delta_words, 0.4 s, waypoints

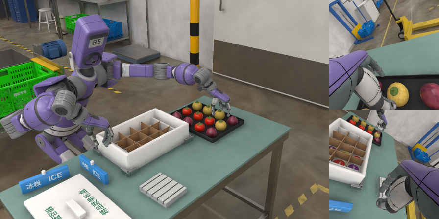R -267 673 1055, 0 100 0, 91 0 42, 14, tips 15 32 124, 21 62 125, 4 62 125, -13 62 122. L 263 812 1507, 0 100 -5, -97 2 26, 39, tips 15 -9 125, 15 -84 126, 6 -44 75, -10 -40 66. Base. Camera 905, -2 46 89, 100 4 0

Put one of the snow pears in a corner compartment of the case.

R right 0 open 1t500500500i500501500m500500500r500500500 L down 49 near 4 tipaway 0 open 1t500500500i500500500m499500499r500500500 B500500500
